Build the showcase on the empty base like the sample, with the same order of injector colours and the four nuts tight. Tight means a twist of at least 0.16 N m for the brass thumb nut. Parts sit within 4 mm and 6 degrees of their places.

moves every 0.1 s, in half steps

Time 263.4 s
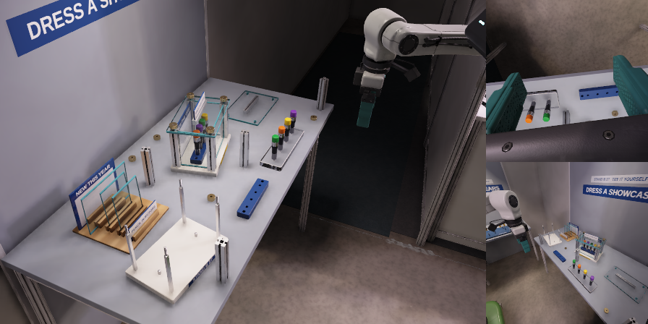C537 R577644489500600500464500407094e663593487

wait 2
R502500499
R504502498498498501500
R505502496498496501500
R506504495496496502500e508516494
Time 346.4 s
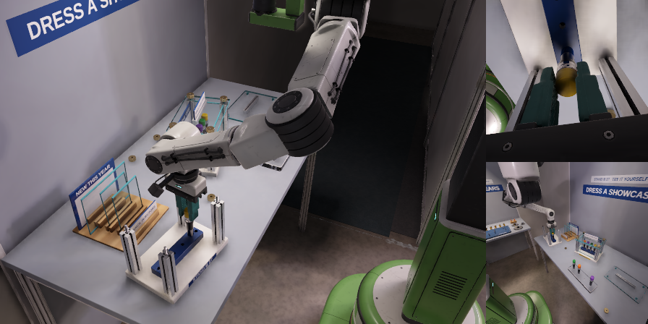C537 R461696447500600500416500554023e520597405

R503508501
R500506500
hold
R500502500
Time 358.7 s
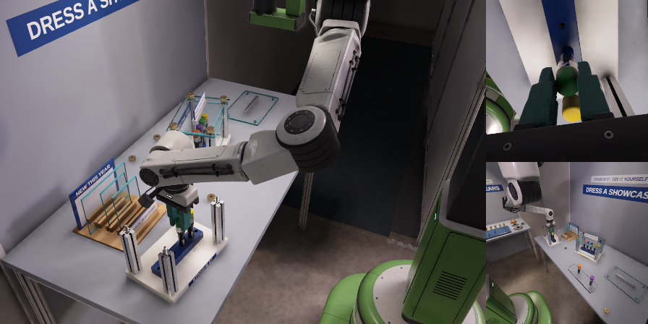C537 R457698439500600499415500553030e525607406

hold
hold
hold
R500486500
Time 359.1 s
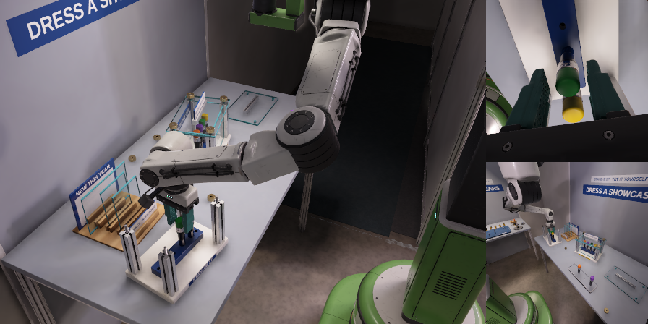C537 R457698439500600499415501553042e525607406

R500458500
R507436510e506458486
R520430533
R533440555
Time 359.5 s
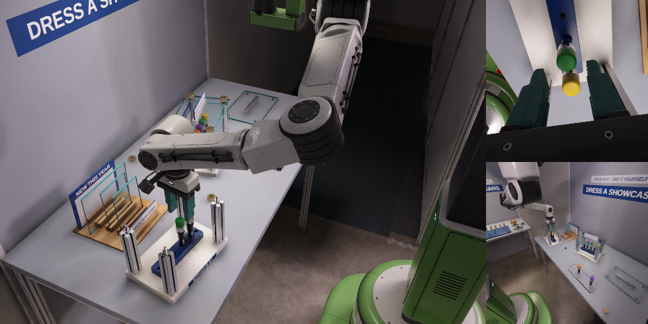C537 R459686442500600499415500553042e526600404

R545466576
R554488589
R557498595502502499500
R557500595
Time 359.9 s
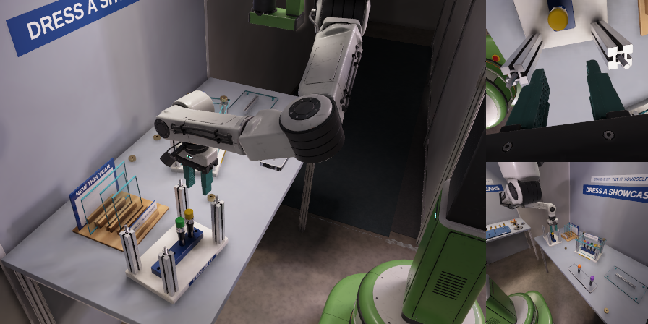C537 R470682460500600499416500554042e526600404

R554500594
R554500594
R556500593
R556500593
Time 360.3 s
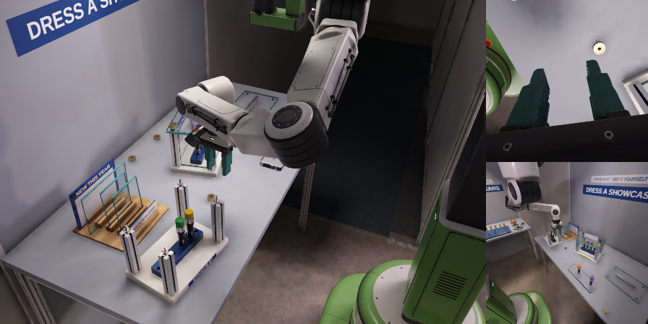C537 R481682480500600500416500554042e519606408

R557500595
R557500595
R556500593
R556500593
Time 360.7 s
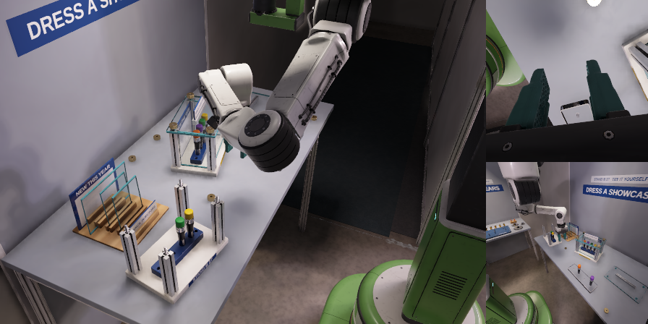C537 R493682500500600500416500554042e507617419

R556500593
R556500593
R556500593e442556601
R556500593e424530614
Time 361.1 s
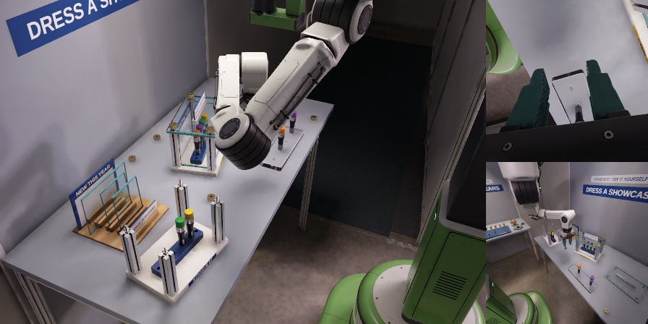C537 R505682520500600500416500554042e495630438

R556500593e408504628
R556500593e420500638
R556500593e438502643
R557500595e455502646
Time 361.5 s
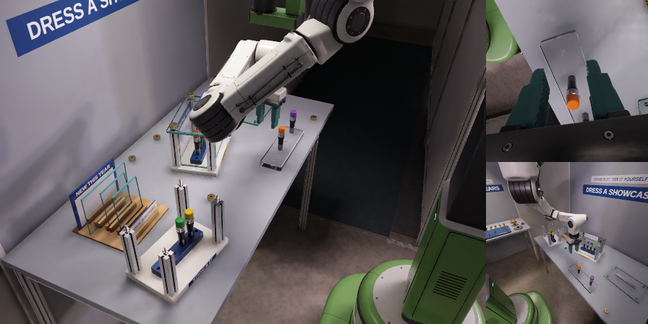C537 R517682539500600499416500554042e478631467

R557500595e472504644
R557500595e492512637
R556500593502502499500e498500634
R556498593e509496629
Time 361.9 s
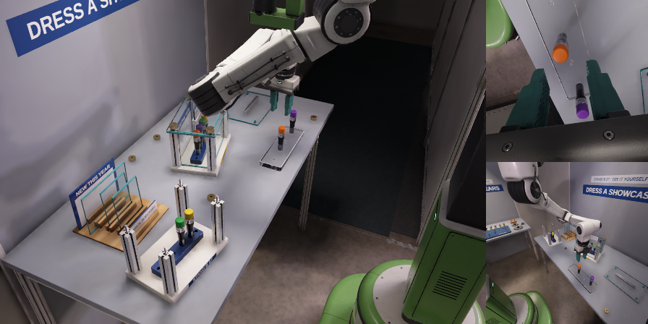C537 R529683560500600499416500554042e475632498

R556498593e526504619
R552500586e535512601
R544500572e533508582
R531500552
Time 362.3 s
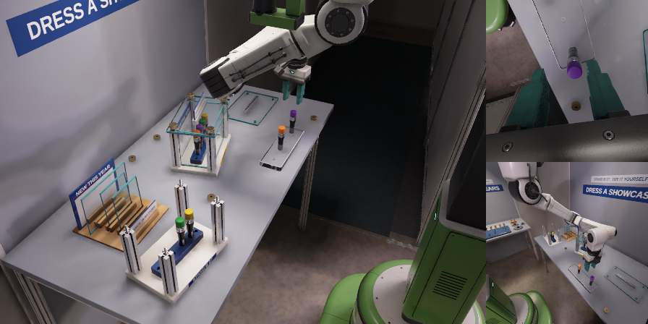C537 R540682578500600499416500554042e481633520

R514500524
hold
hold
hold
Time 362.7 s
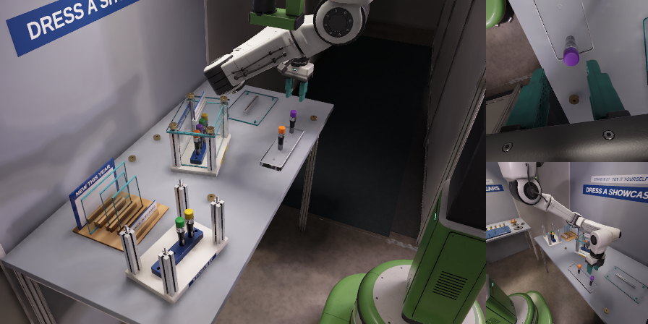C537 R542682581500600500416500554042e483633524

R501524506
R501552511
R501570511
R499574507
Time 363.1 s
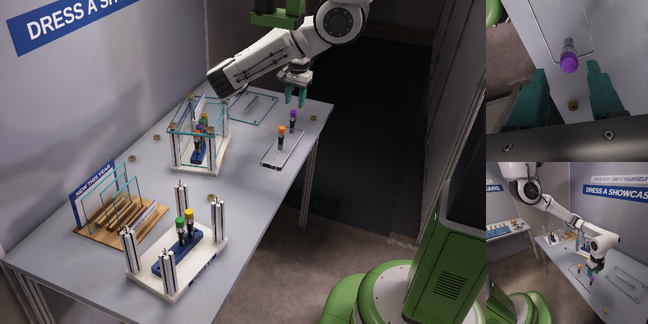C537 R542692582500600500416500554042e485636522

R500564504
R501548502
R500526500
hold
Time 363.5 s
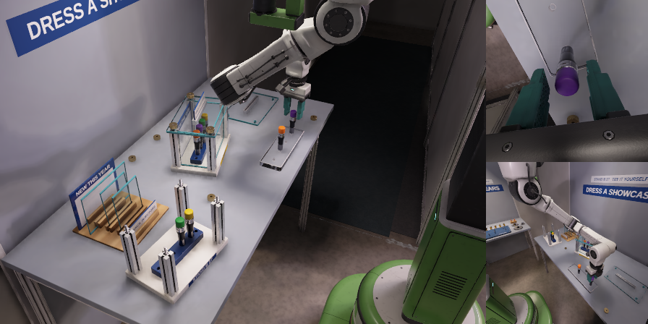C537 R542703583500600500416500554042e488640521

hold
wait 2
R500498500500500500460
R500498500500500500460
R500498500500500500460
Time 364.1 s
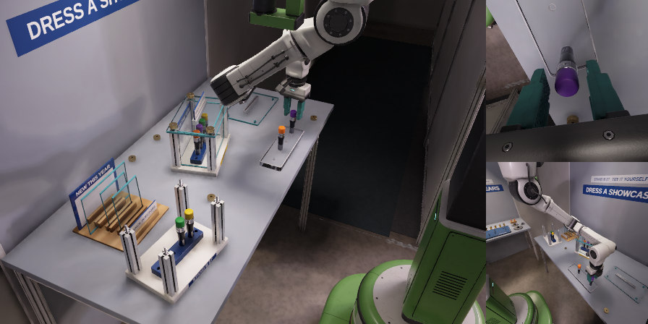C537 R542702583500600500416500554037e487640521

R500500500
R500500500500500500468
hold
R500494500
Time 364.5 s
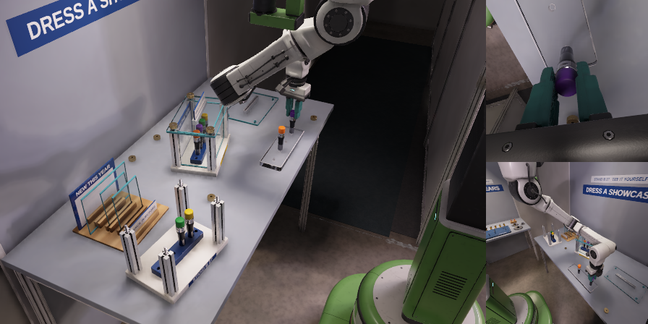C537 R542702583500600500416500554023e487640521

R500470500
R498440496e483476510
R487418482
R470410466
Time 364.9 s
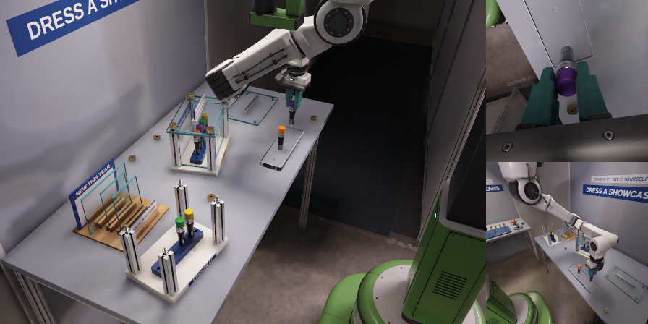C537 R540689581500600500416500554023e484636521

R457416447
R449426436e445448445
R444436429e438432436
R439444423e448438419
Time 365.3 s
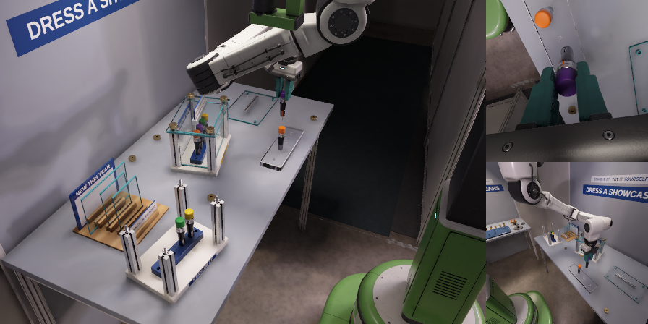C537 R529674567500600501416500554023e473625510

R438456417e462456398
R436468413e475464383
R435478411e485464372
R435484411e495462365
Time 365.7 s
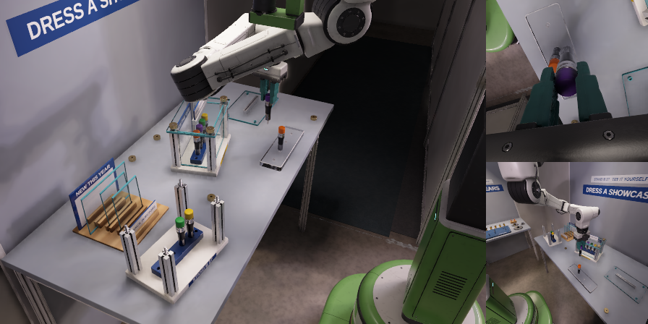C537 R515668548500600500416500554023e467617485

R436488409e507456361
R438488408
R438488408
R440488407
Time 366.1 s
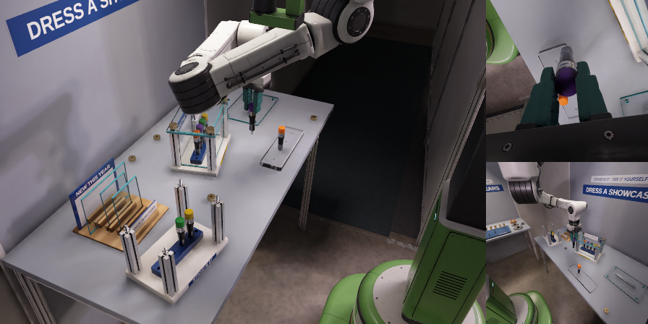C537 R502666529500600500416500554023e470607455

R442488406
R443486405
R443488405499498503500
R443488403e587464399
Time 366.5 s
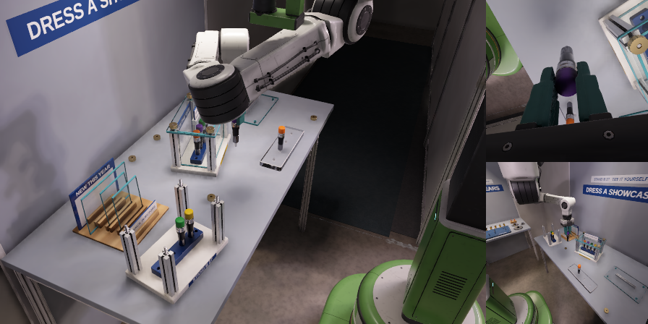C537 R489663509500600500416500554023e484597429

R444488402e591470412
R447486403
R447488403
R449488403
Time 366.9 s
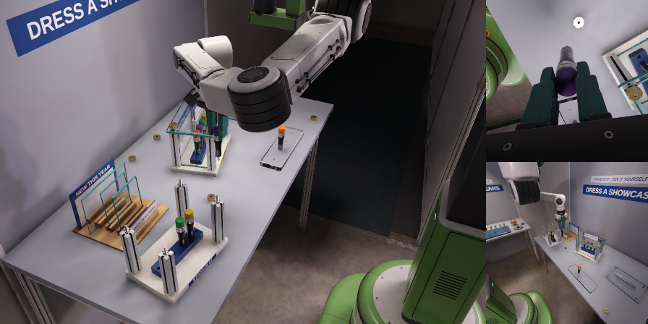C537 R478661488500600500416500554023e503590412

R448488401
R450488400
R452488401
R454488400e549480481
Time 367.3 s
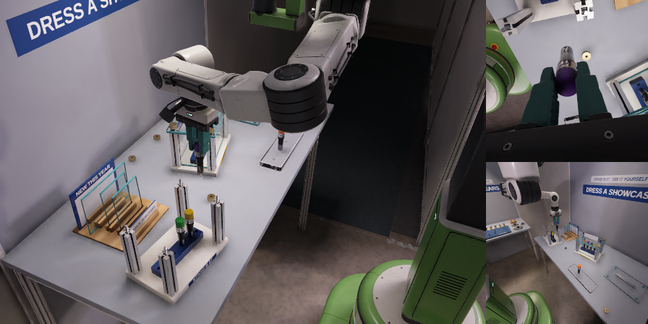C537 R467659466500600500416500554023e518585405

R453488398e543482484
R456490399e536484487
R458492398e529488491
R458496398e520498495
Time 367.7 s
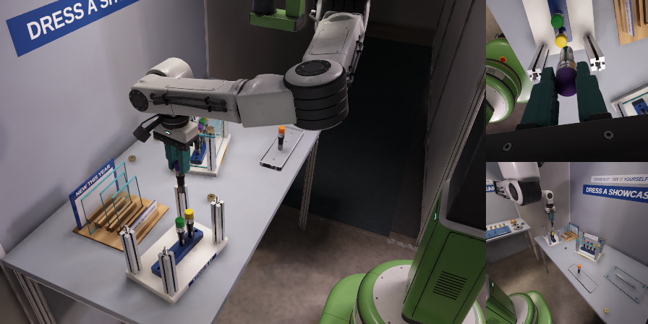C537 R457657445500600500416500554023e525581402

R463510409e508506498
R471532425
R484564457
R493592486
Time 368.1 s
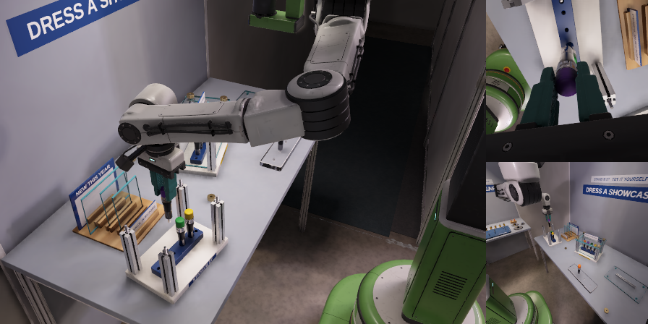C537 R452667431500600500416500554023e527586402

R500610500e488562512
R501604502e489558514
R501586502500498500500e491548513
R502564504e492538511
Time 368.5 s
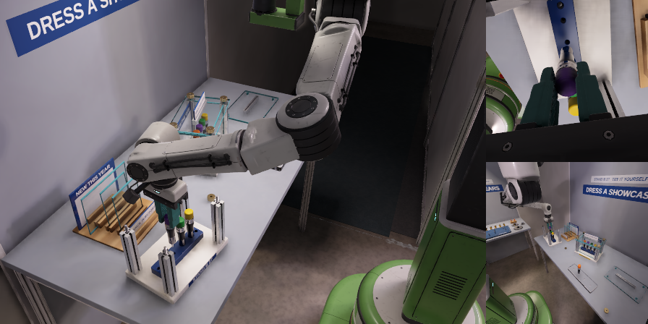C537 R452688431500600500415500553023e525599404

R501532502
hold
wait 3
R500498500
R500502500
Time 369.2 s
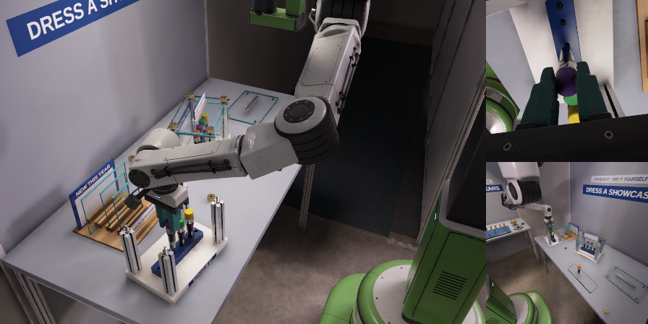C537 R452691432500600500415500553023e524601405

R500506500500502500500
R501510502
R501510502
R500510500
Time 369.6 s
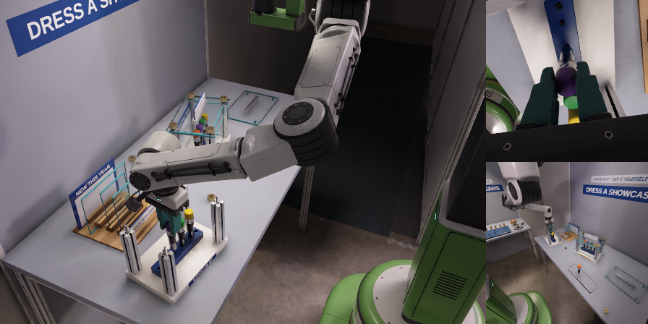C537 R452693432500600500416500554023e524603406

R500508500
R500508500
R500508500
R500510500
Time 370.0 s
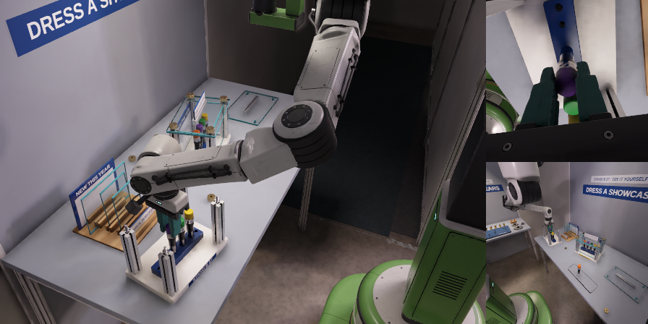C537 R452695432500600500416500554023e524604406

R500510500
R500508500
R500508500
hold
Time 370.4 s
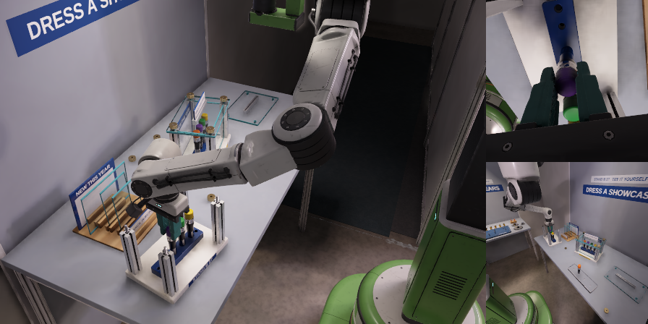C537 R452697432500600500416500554023e523605407

hold
R503502501500500500519
hold
hold
hold
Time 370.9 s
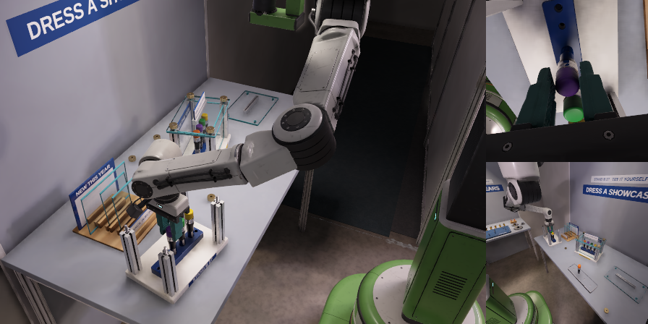C537 R452698432500600500416500554033e524606407

R500500500
hold
R500494500
R500470500
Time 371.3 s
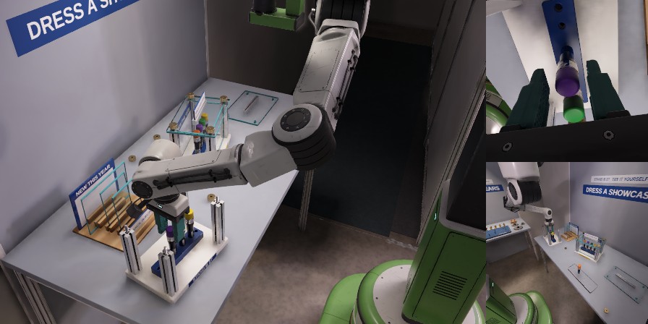C537 R452698432500600500416500554042e523606407

R502444504
R517432525e513458485
R532436549e511456486
R546456573
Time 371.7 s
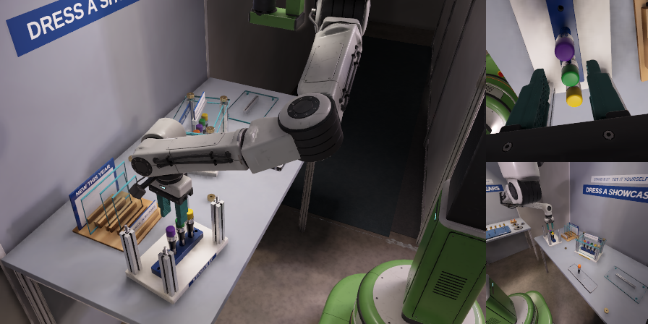C537 R455685437500600500416500554042e526598404

R553478588
R558492592
R558498594
R558500594
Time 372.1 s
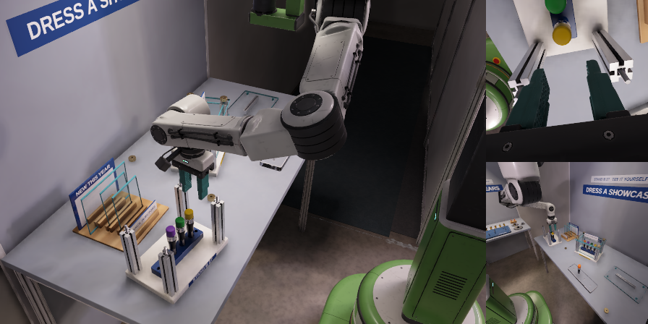C537 R467682456500600500416500554042e526598404

R558500594
R560500593
R561500595
R558500594
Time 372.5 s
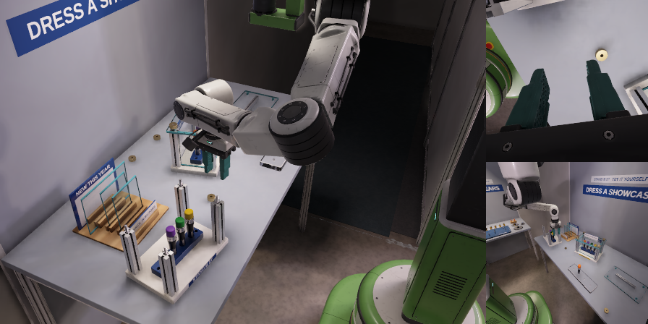C537 R480682476500600500416500554042e521603407

R558500594
R558500594
R558500594
R558500594
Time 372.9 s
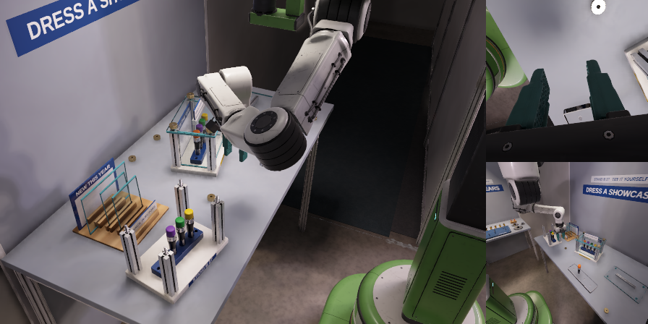C537 R493682496500600500416500554042e510613415

R560500593
R560500593
R558500594
R558500594500502500500e441560608
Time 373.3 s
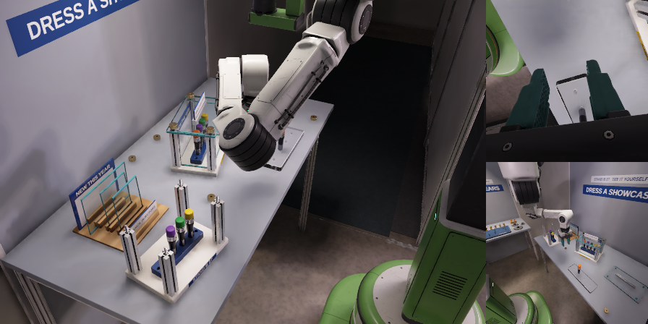C537 R505682516500600500416500554042e497628433

R558500594e423532621
R559500591e412508635
R559500591e416496649
R560500593e429488658
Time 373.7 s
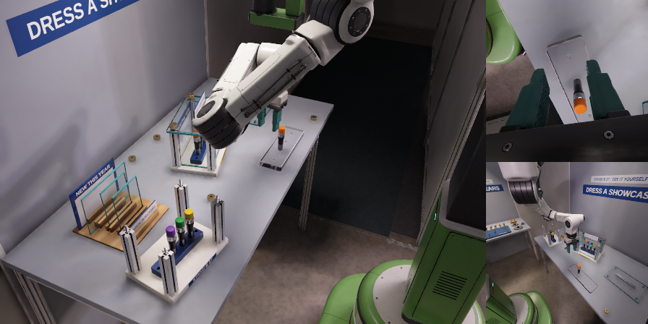C537 R518682535500600500416500554042e480632462

R558500592e457496651
R550500580e483504626
R541498562e488496601
R524498535e491490560
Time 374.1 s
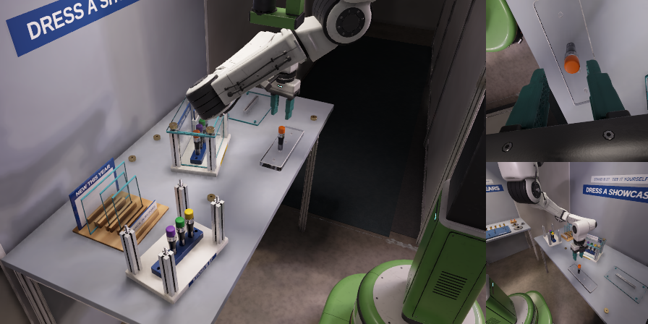C537 R529682552500600500416500554042e474631491

R509500514e494494520
hold
hold
R500524504
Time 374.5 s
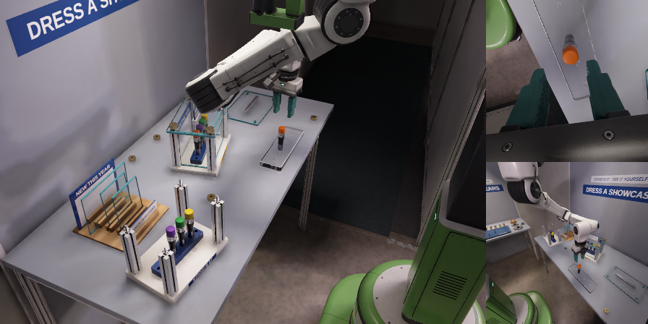C537 R530683554500600500416500554042e474630494

R500552509
R500570509
R501574506
R499564503
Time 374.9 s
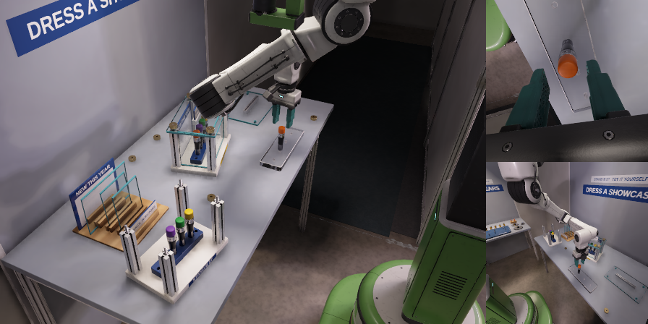C537 R530696556500600500416500554042e477634493

R500548500
R500524500
R500508500
R500500500
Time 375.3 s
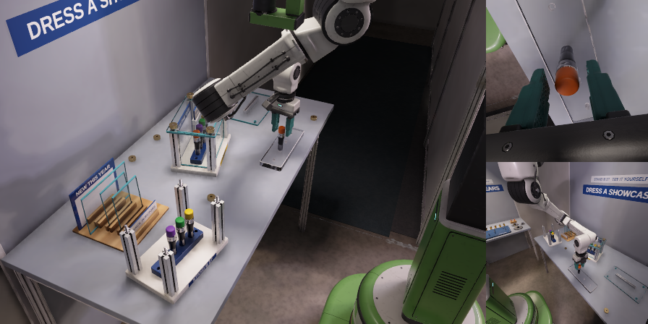C537 R530703556500600500416500554042e478636492

hold
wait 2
R500500500500500500460
R500500500500500500460
R500500500500500500460
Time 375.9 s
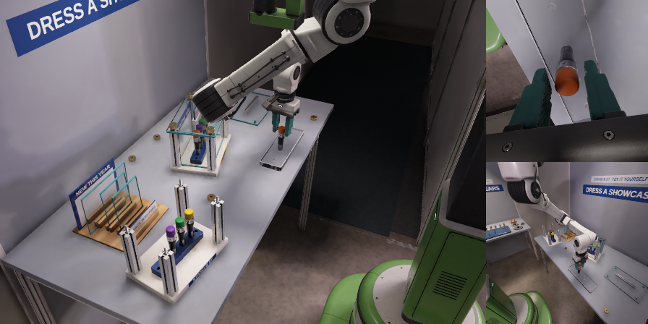C537 R530703556500600500416500554033e478636492

R500498500500500500462
hold
hold
R500482500
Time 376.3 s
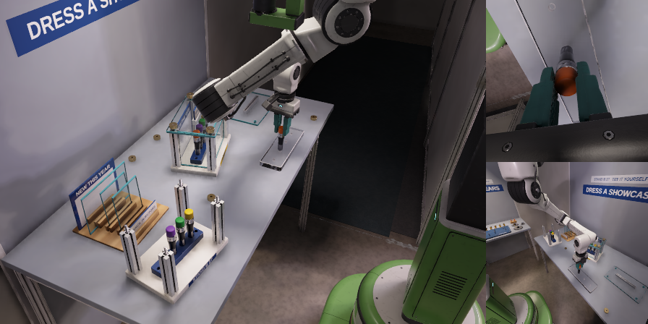C537 R530702556500600500416500554023e478636492

R500454500
R486434489
R461428470
R441438451
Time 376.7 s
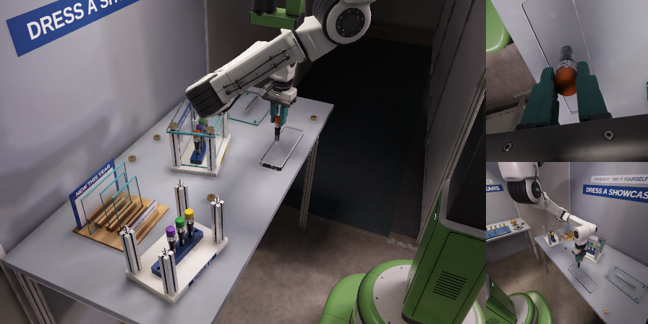C537 R524689552500600500416500554023e474630488

R428452437
R422462431
R421466427
R424466425
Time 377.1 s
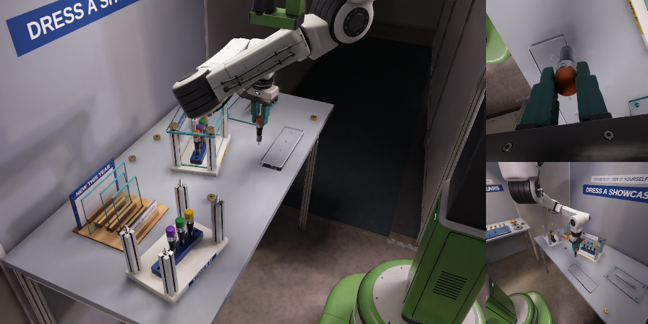C537 R508681537500600500416500554023e470617466

R426466425
R428464424
R429464421
R432464419
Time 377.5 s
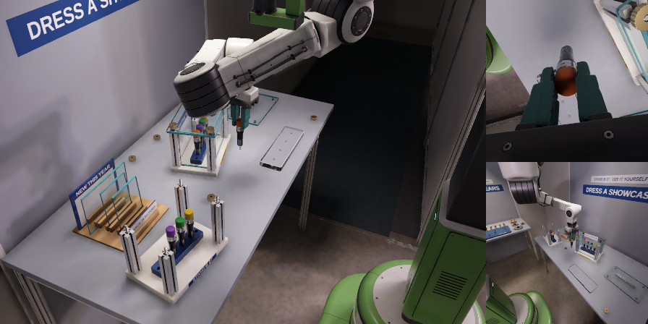C537 R492674520500600500416500554023e475602443

R434466418500498500500
R436464418e569468412
R439464414e577482416
R442464410e583498427
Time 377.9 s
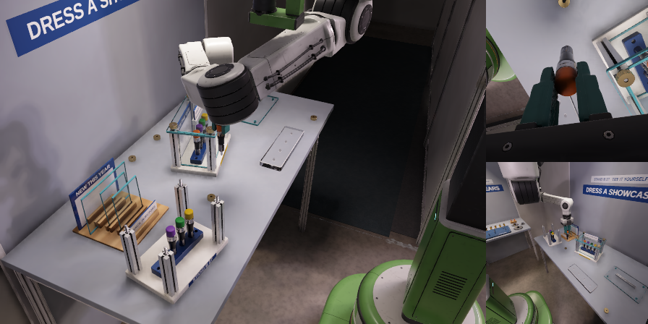C537 R479666502500600500416500554023e489594424

R443464410e575488440
R448466410
R449466407
R451466406
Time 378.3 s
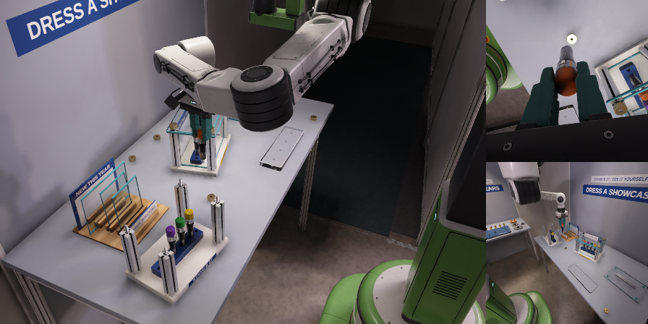C537 R467659483500600500416500554023e504589412

R454468404
R457472401
R459478400e547474478
R460486397e541480483
